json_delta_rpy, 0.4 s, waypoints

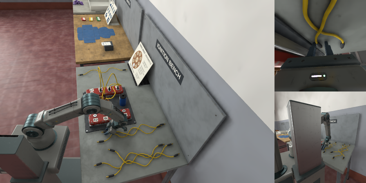R 206 -389 16, 5 56 -83, -100 7 -1, 29. Base. Camera -518 -511 1210, 70 -8 -71, -3 -100 9

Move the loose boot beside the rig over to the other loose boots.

{"arm": {"position": {"x": -0.1, "y": -0.4, "z": 0.0}, "rotation": {"roll": -0.4, "pitch": 0.2, "yaw": 0.0}, "grip": 0.00}}
